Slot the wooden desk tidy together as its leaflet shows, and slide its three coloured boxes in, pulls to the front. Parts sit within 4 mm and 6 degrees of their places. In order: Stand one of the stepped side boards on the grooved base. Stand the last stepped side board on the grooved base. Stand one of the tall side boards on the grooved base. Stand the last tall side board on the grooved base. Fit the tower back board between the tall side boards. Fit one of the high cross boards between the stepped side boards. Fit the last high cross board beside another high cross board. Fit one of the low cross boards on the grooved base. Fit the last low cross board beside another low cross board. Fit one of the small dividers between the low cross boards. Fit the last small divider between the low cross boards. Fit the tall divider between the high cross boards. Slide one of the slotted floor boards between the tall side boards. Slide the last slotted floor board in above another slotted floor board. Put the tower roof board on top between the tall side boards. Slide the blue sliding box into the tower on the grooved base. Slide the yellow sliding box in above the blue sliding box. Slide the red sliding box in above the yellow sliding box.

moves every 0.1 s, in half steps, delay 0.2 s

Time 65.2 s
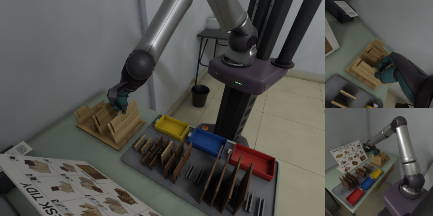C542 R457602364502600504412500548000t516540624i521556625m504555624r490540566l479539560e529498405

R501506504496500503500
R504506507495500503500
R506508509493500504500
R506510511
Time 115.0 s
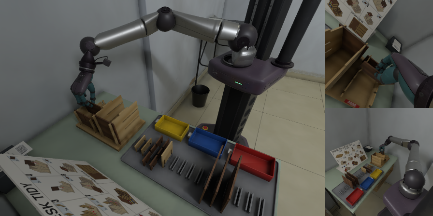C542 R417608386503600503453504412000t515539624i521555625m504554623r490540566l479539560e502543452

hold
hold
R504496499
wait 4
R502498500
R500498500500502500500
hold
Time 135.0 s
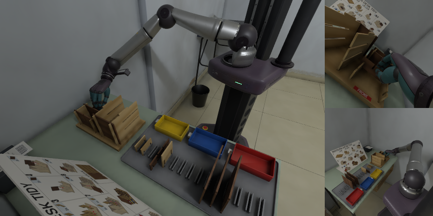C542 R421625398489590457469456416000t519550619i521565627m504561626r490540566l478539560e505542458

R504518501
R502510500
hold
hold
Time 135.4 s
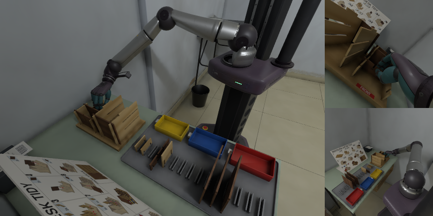C542 R422628398488590458469456416000t519550619i521565627m504561626r490540566l478539560e504544458

hold
Rt498497501i500504500m500503499
Rt497495503i500503500
R502498500t497494503i500503500m500503500
Rt498495502m501504500
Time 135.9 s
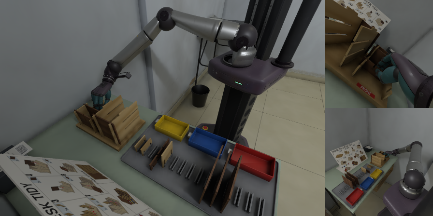C542 R422629398488590458469456416001t518549619i521567627m504563625r490540566l478539560e504545458

Rt499500500m500502501
hold
Rt500502500i500502499
hold
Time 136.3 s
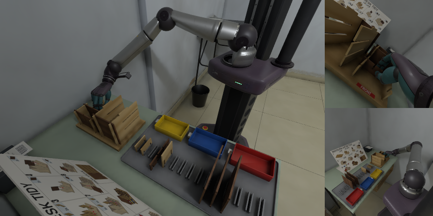C542 R422629398488590458469456416007t515545621i521569627m505566626r490540566l478539560e504545458

Rt500500501
Ri500500499
Ri500499500
Rm500500499
hold
hold
Rt499496501i500503500m500504500
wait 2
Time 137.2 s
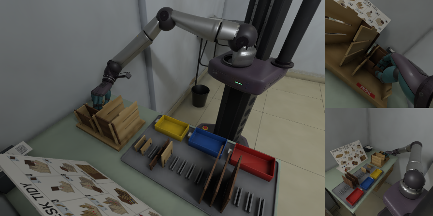C542 R422628398488590458469456416007t515545622i521570626m504566625r490540566l478539560e504545458

hold
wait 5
R501474494t500490501i503489500m502496500e503490504
R500448490
R498410490i502494500m501496500
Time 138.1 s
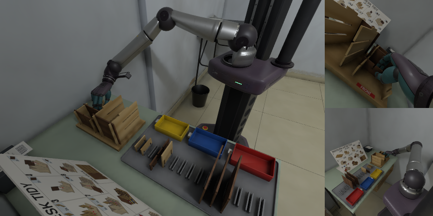C542 R422628398488590458469456416015t514541623i521572626m505570625r490540566l478539560e504544458

R501386494i500497499m500495500
R501366496t501500500m500501500e525416493
R507364495500504498500t501505499i499496499m500499499r500500499l500500499e532412496
R516382487501514496500t501500500i500501500m501500500r499500500l501500500
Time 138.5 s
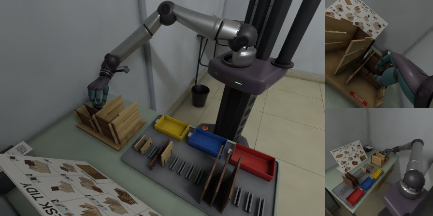C542 R421617397488590458469456416017t514532624i524563626m506565625r490540566l478539560e506537458

R526410478502526491500t500504499i500499500m500496500r500500499l500500499
R535446471504538489500t501508498i500497499m500495499r500500497l500501498
R539474468506544487500t501512496i499494498m499493497l501500497
R540490468506546487500t500495502i500502501m500500501r500500501l501500501
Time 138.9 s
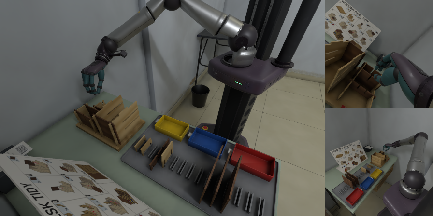C542 R423596394487590459460458419011t515535624i524561625m506562625r490540565l479539559e514518456

R542496467507546486500t499491503l500500502e540440484
R542498467507546486500l500500502
R542500467507546486500m500501500r500500501
R542500465506546487500
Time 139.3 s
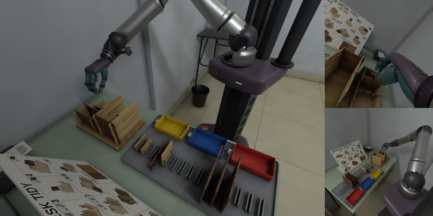C542 R428594390485592465440463429010t515536624i523560625m506561625r490540565l479539559e520509455

R540500466507546486500
R540500468507546486500
R540498468507546486500
R540500468507546486500
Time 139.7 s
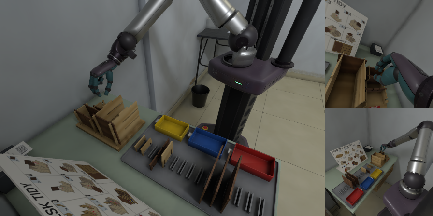C542 R435595384484595474419472449014t515533625i524562626m506561625r490540566l479539559e526500448

R540498468506546487500e533454400
R540498466506546487500e536458391
R539498468506546487500
R539498468507546486500
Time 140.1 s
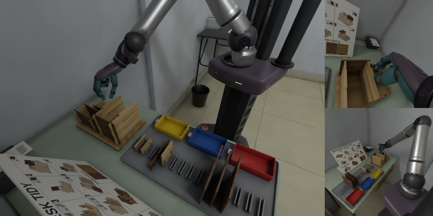C542 R442595379486597481406481471014t515533625i524562626m506561625r490540566l479539559e531493435

R541500470507546486500
R540500468507546484500
R540500468507546484500
R540500466507546484500
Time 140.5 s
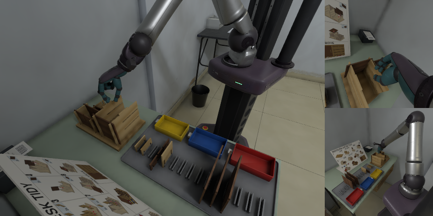C542 R448595374489599487401489497014t515533625i524562626m506561625r490540566l479539559e534490424

R542500463507546484500
R556500452505542483500
R570500441502538481500
R588502428500532478500e497510462
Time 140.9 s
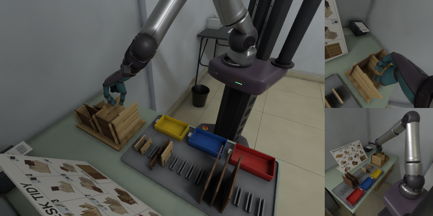C542 R453595369495600492402496519014t515533625i524562626m506562625r490540566l479539559e534490419

R596502420497526476500e497510464
R603502414495520474500e497512466
R605500412495518474500e499512464
R605504412495518476500e496514460
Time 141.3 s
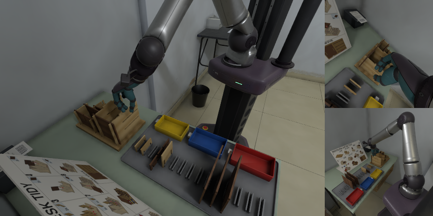C542 R468596356506600492409509540014t515533625i524562626m506562625r490540566l479539559e534492411

R601512415495518476500
R586544430494514481500
R563578449495512485500
R537610472
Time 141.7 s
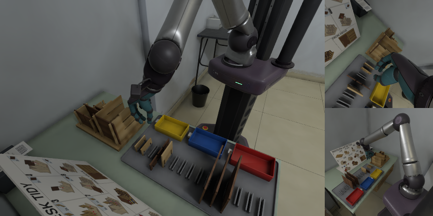C542 R486597341518598488415522548014t515533625i524562626m506562625r490540566l479539559e533495404

R518624488e460560453
R508612498e462556463
R502590502
R501554504
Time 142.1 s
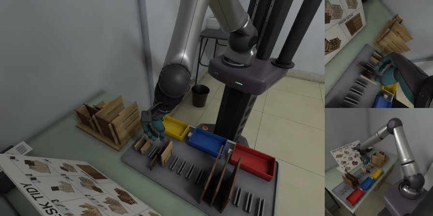C542 R492614336523596486419527552014t515533625i524562626m506562625r490540566l479539559e527503396

hold
hold
hold
hold
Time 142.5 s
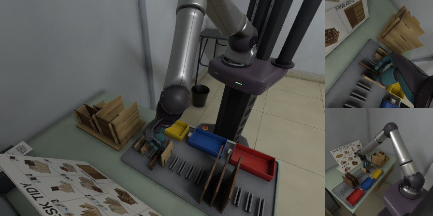C542 R492623336523596486419527551014t515533625i524562626m506562625r490540566l479539559e525507394

hold
hold
R498500502
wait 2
R498510502
R498522502500500498500
R498528502
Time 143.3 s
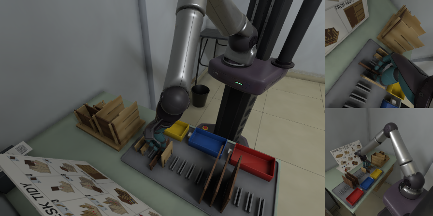C542 R492624336523596486419527551014t515533625i524562626m506562625r490540566l479539559e525507394

R500528502
R500524502
R500520502
hold
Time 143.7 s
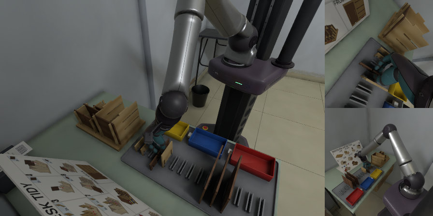C542 R492628336524596486419528551014t515533625i524562626m506562625r490540566l479539559e524509393

hold
R500502502
hold
hold
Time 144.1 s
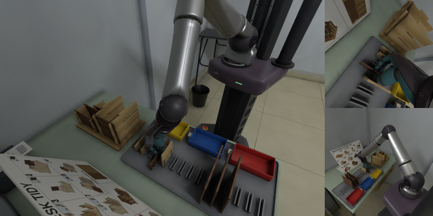C542 R492630336524596486419528551014t515533625i524562626m506562625r490540566l479539559e523511392

hold
Rt501508499i498496500m499495499
hold
Rt501509499i498496499m499495499
Rt500505499i499494498m499495499
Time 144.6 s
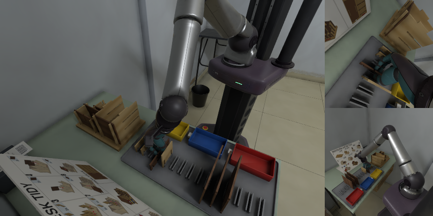C542 R492631336524596486419528551008t516536624i522560626m506559625r490540566l479539559e523511391

Rt501508498i499494498m499495498
Rt500509497i500494498m499494497
Rt500511497i500494498m500494497
Rt500512496m500494497
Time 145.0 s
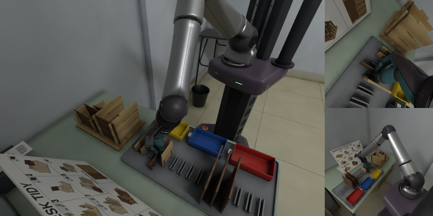C542 R492631336524596486419528551002t516539625i521556625m504556624r490540566l479539559e523511391

Rt500513496
hold
hold
R501478504
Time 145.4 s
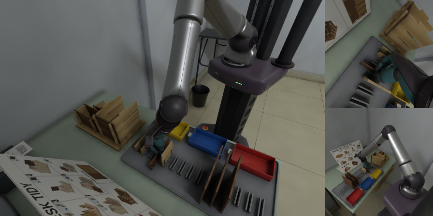C542 R492631336524596486419528551001t515540625i522556625m504556624r490540566l479539559e523511391

R501454504
R500420502e518462529
R500394502e524450538
R500376502e531446543
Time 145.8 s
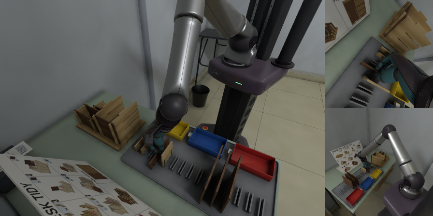C542 R491626336523596486419528551001t515540625i522556625m503556624r490540566l479539559e525508394

R500370502e535446542
R502386502e531456535
R502410502
R500446502
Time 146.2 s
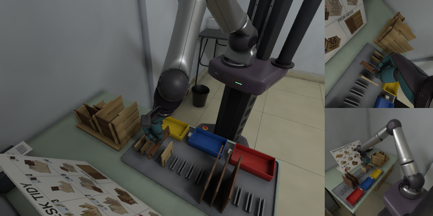C542 R491607336523596485419527551001t515541625i522556625m503556624r490540566l479539559e530499401

R500472502
R500490502
hold
hold
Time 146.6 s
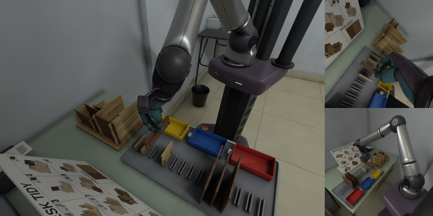C542 R492598336524596486419528551001t515541625i522556625m503556624r490540566l479539559e533496403

R492484512500494502500
R482470522500486502500
R463468542498474502500
R448474557498464502500
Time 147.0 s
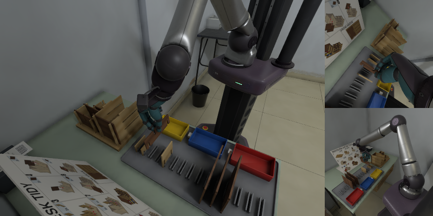C542 R490596337523596486417527549001t515541625i522556625m503556624r490540566l479539559e533495404

R438484567499456504500e494486564
R435488572497452505500e491488569
R435490572497452505500e492492571
R435490574497452505500e492496571
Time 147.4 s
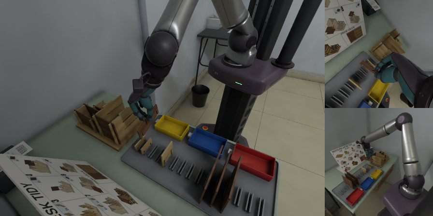C542 R481593347524597491408526529001t515541625i522556625m503556624r490540566l479539559e533492414

R435488572497452507500e490500571
R435490572497452507500
R435490572497452505500
R435490572497452505500
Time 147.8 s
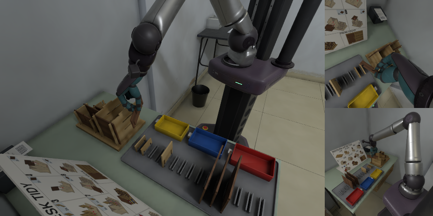C542 R470592359523597496403524502001t515541625i522556625m503556624r490540566l479539559e531492425

R435490572497452505500
R437490572497452505500e474534585
R435488572497452507500e470542587
R435490574497452505500e469550590
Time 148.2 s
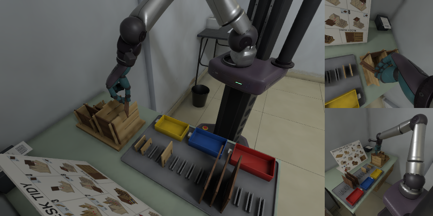C542 R459590370522598501405521475001t515541625i522556625m503556624r490540566l479539559e528495438

R435490574497452505500e468558586
R437490574497452505500e467566582
R437490572497452505500e468572578
R437490572497452507500e469576569
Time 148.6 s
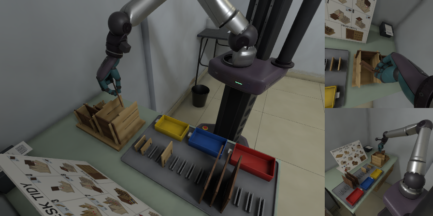C542 R450589381519598505414519453001t515541625i522556625m503556624r490540566l479539559e524501449

R437490572497452507500e469580559
R437490572497452507500e468580547
R437494572499452504500e466582533
R438506569499454504500
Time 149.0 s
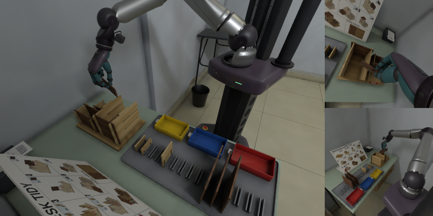C542 R437587394513599508431515429001t515541625i522556625m503556624r490540566l479539559e518516463

R452544556498462502500
R467584539498472502500
R484616522
R494626509e480572510
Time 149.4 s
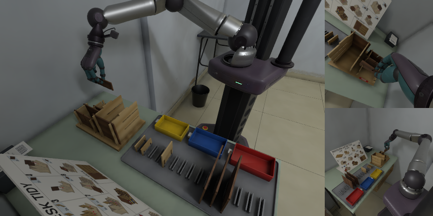C542 R428593404510599510449513415000t515541625i522557625m503556624r490540566l479539559e512530466

R501612504e485560509
R504588501
R504554499
hold
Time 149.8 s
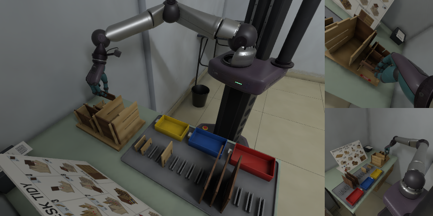C542 R427612405509599510451513414000t515541625i522557625m503556624r490540566l479539559e509540467

hold
R502500500
hold
hold
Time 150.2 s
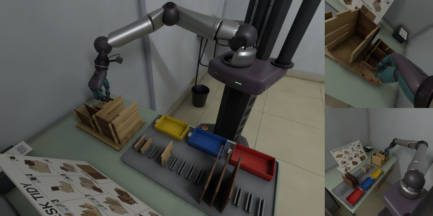C542 R427615405509599510451513414000t515541625i522557625m503556624r490540566l479539559e509541467

hold
hold
R504496499
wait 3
R502504498
R502514498
R502530498
R502538500
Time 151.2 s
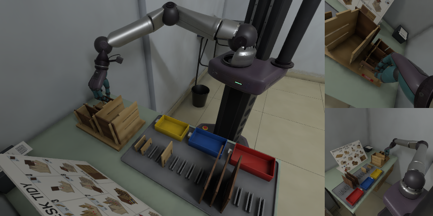C542 R427616405509599510451513414000t515541625i522557625m503556624r490540566l479539559e509542467

R502532502
hold
hold
hold
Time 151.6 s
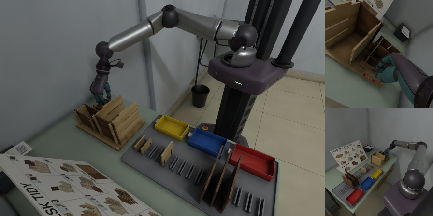C542 R427621405509599510451513414000t515541625i522557625m503556624r490540566l479539559e508544467

hold
R502502500498498500500
R500504498498498498500
R500506498497498496500
R500504498
R502502500
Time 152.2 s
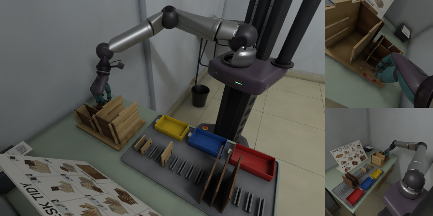C542 R427622405510599509452513413000t515541625i522557625m503556624r490540566l479539559e508546466

R504500501
R506500501
R509500502
hold
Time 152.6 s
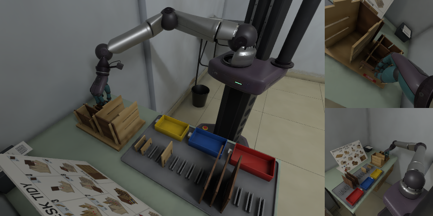C542 R427623405511599509452513413000t515541625i522557625m503556624r490540566l479539559e507546466

R504498501
R502500500
R500500498
R500502498
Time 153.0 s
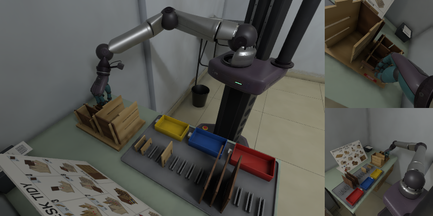C542 R427623405511599509452513413000t515541625i522557625m503556624r490540566l479539559e508546467

hold
R502500500
hold
hold
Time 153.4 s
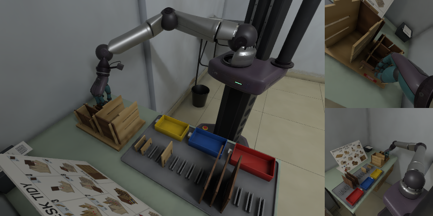C542 R427624405511599509452513413000t515541625i522557625m503556624r490540566l479539559e507547466

R504510499501500504500
R504520499500500508500
R504524501
R504518501
hold
